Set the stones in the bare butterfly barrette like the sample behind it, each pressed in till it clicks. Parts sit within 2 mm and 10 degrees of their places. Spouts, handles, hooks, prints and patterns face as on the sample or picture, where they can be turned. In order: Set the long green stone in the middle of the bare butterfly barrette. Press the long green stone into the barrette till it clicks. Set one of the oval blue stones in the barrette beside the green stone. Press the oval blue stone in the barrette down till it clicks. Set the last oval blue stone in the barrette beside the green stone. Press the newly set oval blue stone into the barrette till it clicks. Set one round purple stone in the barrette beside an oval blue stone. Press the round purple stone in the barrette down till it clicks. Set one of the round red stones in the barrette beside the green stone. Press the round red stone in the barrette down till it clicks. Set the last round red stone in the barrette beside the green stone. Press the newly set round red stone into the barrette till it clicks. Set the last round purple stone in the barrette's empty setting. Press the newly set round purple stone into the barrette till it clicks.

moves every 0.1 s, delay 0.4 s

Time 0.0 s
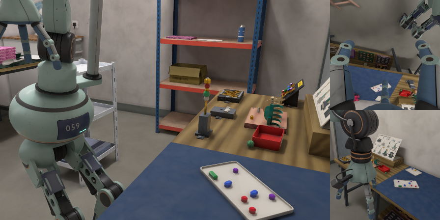C519 R419535421500600499564501577142t500418647i571541647m429541647e415448505

hold
B504501500
B514502500
B528505500
B541507500
B552509500
B558510500
B561510500
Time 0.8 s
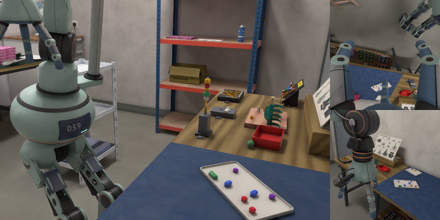C519 R421535420500600499564501577142t500418647i571541647m429541647e417448504

B559510500
B554509500
B546508500
B535506500
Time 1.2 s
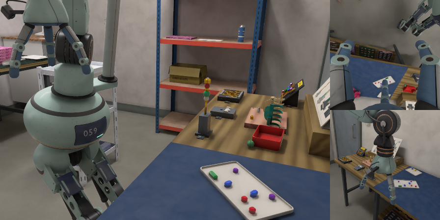C519 R442535408500600499564501577142t500418647i571541647m429541647e435448494

B522504500
hold
hold
Rt500501500i499500500m501500500 B500500500
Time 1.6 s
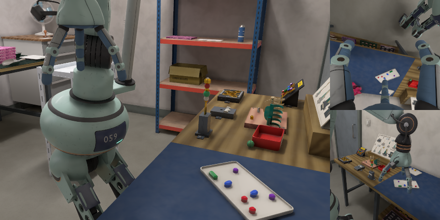C519 R462535397499600500564501577142t500418647i571541647m429541647e456448481

R503500500t500512500i490494500m510494500
R510501500
R514502502501500499500t500511500i491495500m509495500
R517502503t500507499i491495499m509495499
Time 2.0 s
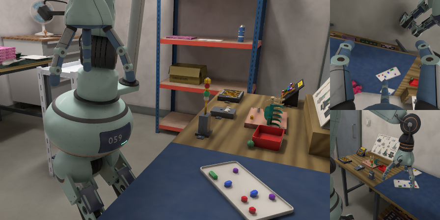C519 R464535395500600499564501577142t500418647i571541647m429541647e461448479

R523503503t500506500i491495500m509495500
R528504503t500505500i491495500m509495500
R531506504t500506500i490494500m510494500
R532507504t500507500i490494500m510494500
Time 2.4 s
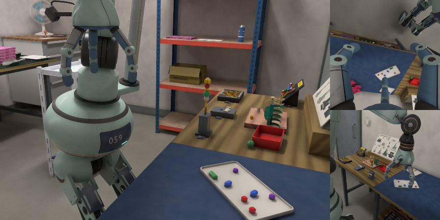C519 R469536396500600500564500577123t500431647i560535647m440535647e461448478

R532508505500499500500t500508500i490494500m510494500
R531509505t500508500i490494500m510494500
R531511504t500508500i496498500m504498500
R531512504t500508500i496498500m504498500
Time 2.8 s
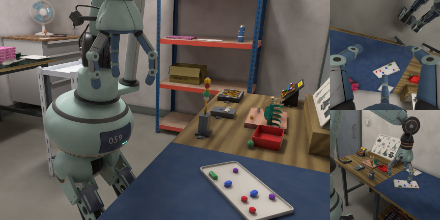C519 R482538397500600500564500577101t500438647i549528647m451528647e463449478

R530513504t500508500i497499500m503499500
R530513504t500500499i498499500m502499500
R530515504t500508499i487492497m513492497
R529516504t500505500i499499500m501499500
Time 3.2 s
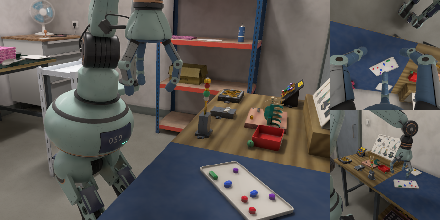C519 R495542399500600500563500578080t500448647i540523647m460523647e466450476

R528518503t500512499i488493497m512493497
R527519503t500501500i505503501m495503501
R526520503
R525521503t500496501
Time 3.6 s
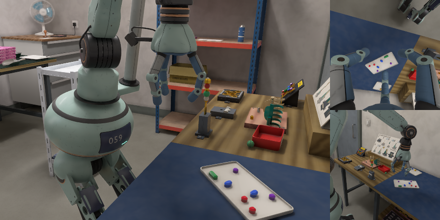C519 R508548401500600500563500577066t500454646i533519646m467519646e470452472

R522521503
R519520503
R515517502
R511513502
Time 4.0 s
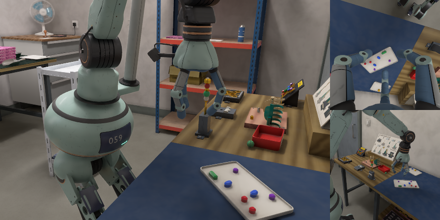C519 R520557402500600500563500578065t500458646i535520646m465520646e476455467

R507509501
R505506500
R502503500
hold
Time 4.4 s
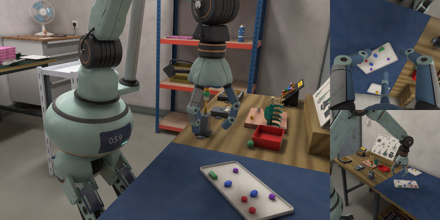C519 R528565403500600500563500578069t500457647i536521647m464521647e481459463

hold
R500500500
Rt500506500i495497500m505497500
R502501499t500512500i490494500m510494500
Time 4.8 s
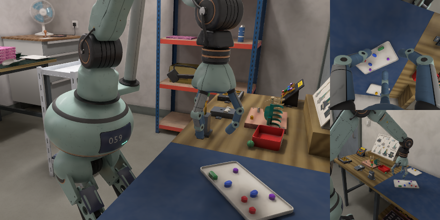C519 R530567403500600500563500578069t500457647i536521647m464521647e483461462

R503503498500499501500t500512500i490494500m510494500
R503507498t500513500i490494500m510494500
R503510497t500513500i490494500m511494500
R504512497t500511500i490494500m510494500
R504515497t500508497i489494496m511494496
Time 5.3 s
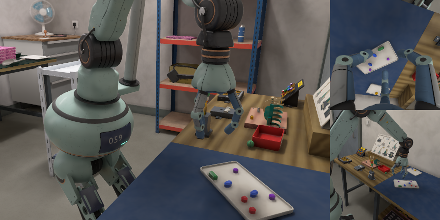C519 R530567403501600500563500578060t500462647i533519647m467519647e483461462

R503518498t500503500i496498500m504498500
R502518498t500509496i490494495m511494495
R501519499t500518492i480489488m520488488
R501518499t500503499i496498499m504498499
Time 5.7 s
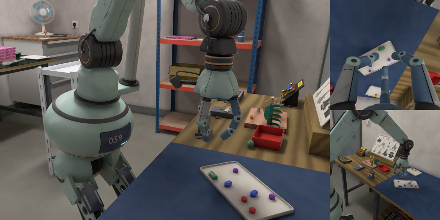C519 R531571402499600500562500578031t500478647i521512647m479512647e485463460

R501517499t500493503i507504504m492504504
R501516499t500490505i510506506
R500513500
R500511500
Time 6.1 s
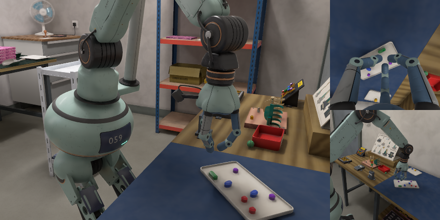C519 R532579401499600500562500578006t500488643i509505642m491505642e488466457

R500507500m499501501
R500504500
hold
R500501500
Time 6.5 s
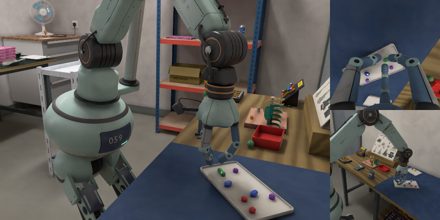C519 R533586401500600500562500578020t500482646i515509646m485509646e490469454

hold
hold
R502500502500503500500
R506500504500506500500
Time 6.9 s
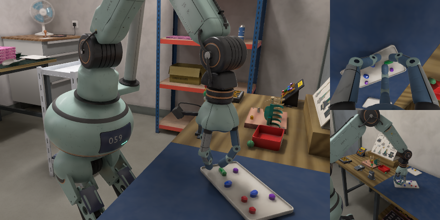C519 R533588401500600500562500578022t500481647i516509646m483510647e491470453

R510501506500508500500
R513502507500510500500
R511502506500509500500
R507501504500506500500
R504500502500503500500
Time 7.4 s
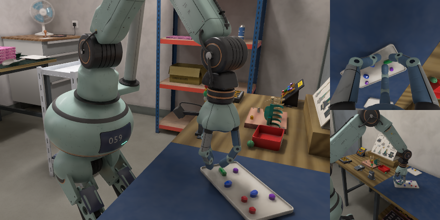C519 R534588401500600500566500575022t500481647i516509646m483510647e491470454

R501500500
hold
hold
hold
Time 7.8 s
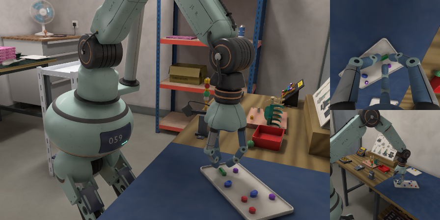C519 R538589404500600500574500567022t500481647i516509646m483510647e493471454

R500502500500499500500
R501505500500498500500
R501506500500497500500
R500506500500496500500
R499506500
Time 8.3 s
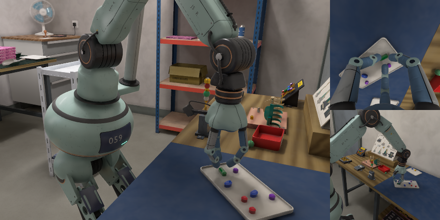C519 R538589404500600500575500566022t500481647i516509646m483510647e494471454

R500506500
R500505500
R500504500499499499500
R500503500
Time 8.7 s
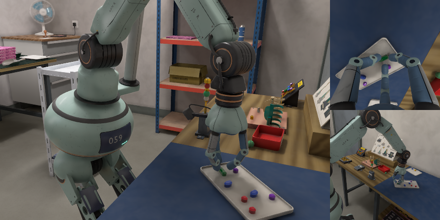C519 R539591404499600500572500569022t500481647i516509646m483510647e494473454

R500502500500500500500
R500502500
R500502499
R500500500
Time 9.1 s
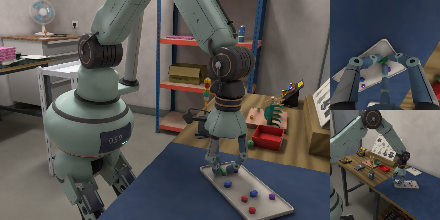C519 R538593404500600500571500570022t500481647i516509646m483510647e495473453

hold
hold
hold
hold
hold
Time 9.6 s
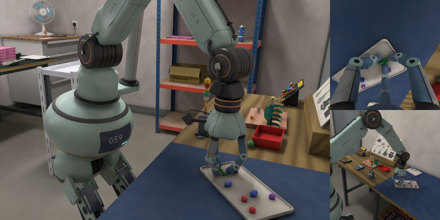C519 R539594404500600500571500570021t500481647i516509646m484510647e495474453

Rt500505500i496498500m504497500
hold
Rt500505500m505497500
Rt500505500i496498500m505497500
Rt500505500i496498500m505497499
Rt500501499i498499499m503498498
R500500500
R500496500
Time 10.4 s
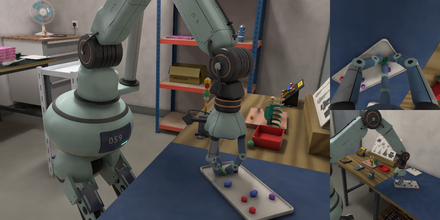C519 R539594404500600500571500570014t500486647i513508646m486508647e495474453

R501489501
R501482502500501500500
R503476505501503500500
R506469511501507500500
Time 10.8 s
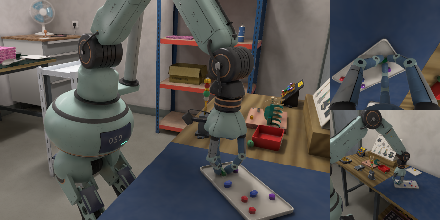C519 R539594404500600500571500570012t500487647i512507647m487507647e495474453

R510465519500511501500
R514464528500515501500
R517466535500518500500
R519471540500519500500
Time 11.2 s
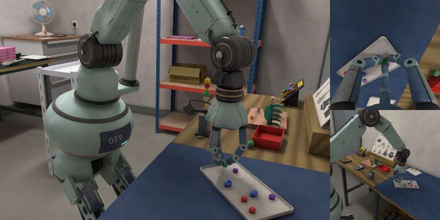C519 R539586405500600500573500569013t500486646i512507646m487507647e493470456

R520477544501519500500
R521482546501519500500
R521486547501519500500
R520489548501519500500
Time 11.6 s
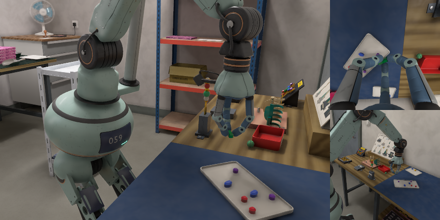C519 R545571416500600499586500552013t500486646i512507646m487507647e490463465

R520490549500519500500
R519492549500519500500
R518494550501519500500
R517496550501519500500
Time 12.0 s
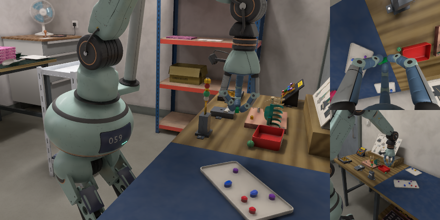C519 R554563436500600500597500526013t500486646i512507646m487507647e488458474

R516497551501519500500
R515498551501519500500
R515499551501519500500
R514500551500518500500
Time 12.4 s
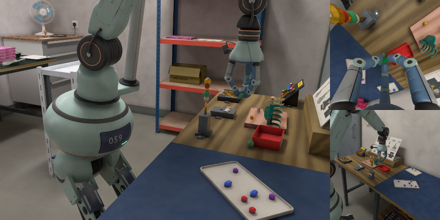C519 R562559457500600499600500498013t500486646i512507646m487507647e489456481

R513500552500519500500
R512500552501519500500
R512500552501519500500
R511500553501519500500
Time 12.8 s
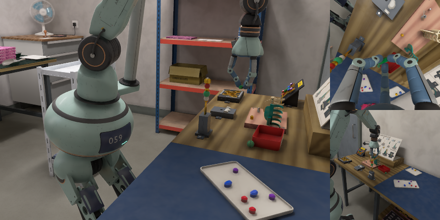C519 R569558480500600500595500470013t500486646i512507646m487507647e492457487

R510500553500519500500
R508500553500519500500
R508500553501519499500
R507500553501519499500
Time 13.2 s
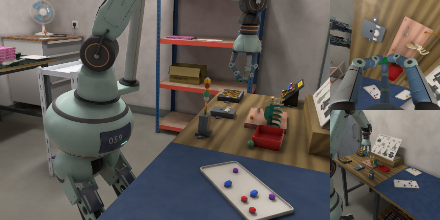C519 R574558502499600500583500445013t500486646i512507646m487507647e496458494

R506500553500519500500
R506500553500519500500
R505501552501519500500
R503500547501518500500
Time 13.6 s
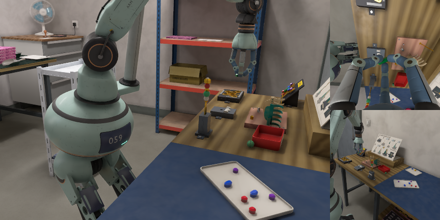C519 R578558525500600500564500423013t500486646i512507646m487507647e501461503

R502500542500518500500
R502500534500516500500
R501500526500513500500
R501500518501509499500
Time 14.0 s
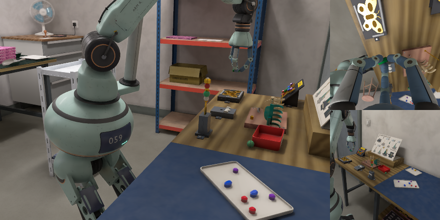C519 R581558549500600500540500408013t500486646i512507646m487507647e507466514

R500501511501505499500
hold
R501500501500501500500
hold
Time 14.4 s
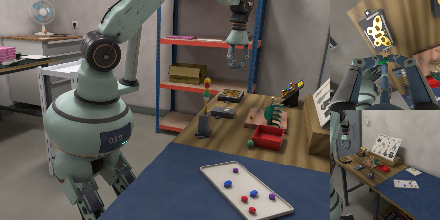C519 R581558564500600500518500402013t500486646i512507646m487507647e510471522

hold
R502503503
R504507508500500501500
R505517511
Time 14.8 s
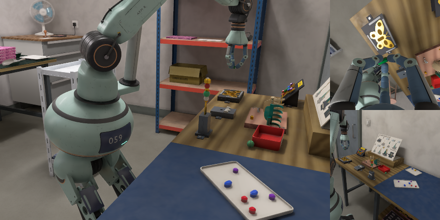C519 R581558567500600500513500401013t500486646i512507646m487507647e510472523

R506525511
R505534509
R505539508
R503536505
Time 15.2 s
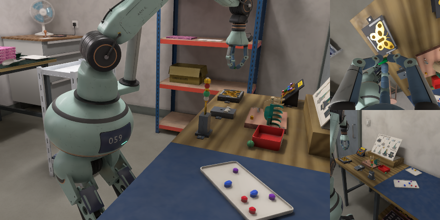C519 R582560568500600500512500401013t500486646i512507646m487507647e511473525

R501528502
R500519500
R500513500
hold
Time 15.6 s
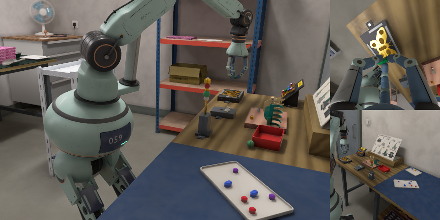C519 R584574573499600500513500401013t500486646i512507646m487507647e516481529

hold
hold
R500500500
R500502500
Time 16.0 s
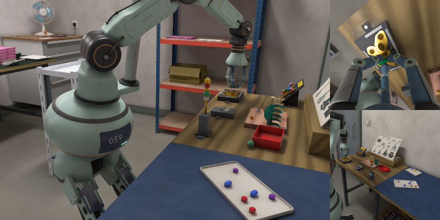C519 R585583573499600500512500401013t500486646i512507646m487507647e519484530

R499507501499499500500
R499513501499498500500
R500513501
R500510500
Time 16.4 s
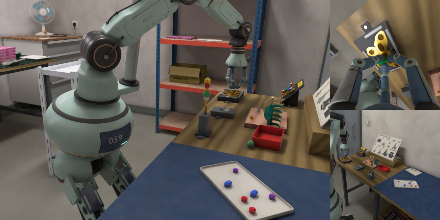C519 R585583573499600500512500401013t500486646i512507646m487507647e519484530

hold
hold
R500500500
hold
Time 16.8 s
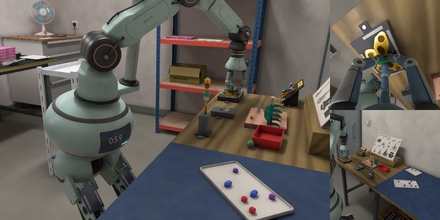C519 R585588574499600499514499401013t500486646i512507646m487507647e520486531

hold
Ri499500500m501500500
Rt500499500i501501500m499501500
Rt500497500i503502500m497502500
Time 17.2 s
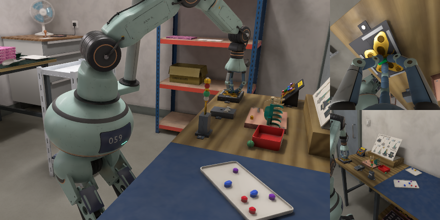C519 R585589574499600499514500401012t500486646i512507646m487507646e520487532

hold
Ri502501500m498501500
R500499500t500498500
R497494501
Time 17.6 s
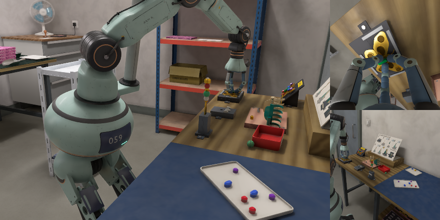C519 R585589574499600499514500401013t500486646i512507646m487508647e520487531

R495490502i501500500
R496493501
hold
R500500500
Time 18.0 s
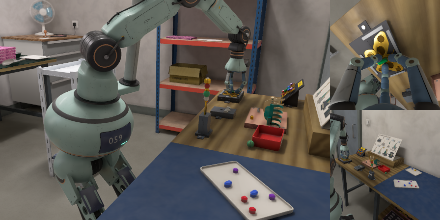C519 R584588574499600499514499401019t500483646i515509646m485509647e520487531

hold
Rt500505500i497498500m504497500
hold
Ri496498500m504497500
Rt500505500i496498500m505497500
